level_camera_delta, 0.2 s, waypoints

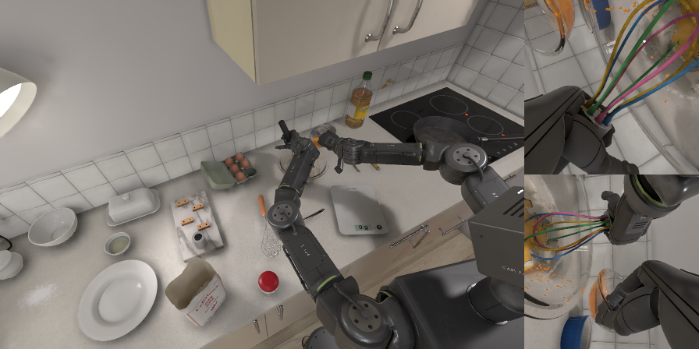R 236 712 783, 22 69 69, -83 -24 51, 0, tips 15 31 105, 17 43 106, 4 40 103, -10 41 102, -22 46 92. L 59 727 813, -77 45 46, -55 -9 -83, 9, tips 13 -2 105, 17 -25 71, 5 -23 65, -7 -20 62, -14 -28 82. Base. Camera 836, -3 75 66, 100 4 0

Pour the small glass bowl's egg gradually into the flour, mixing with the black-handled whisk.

R500499500500500500500t501524490i499485494m500498499r500499499l499499499 L474495472490500510499t499499500i500501498m500500499r500500497l502501499 B500500500
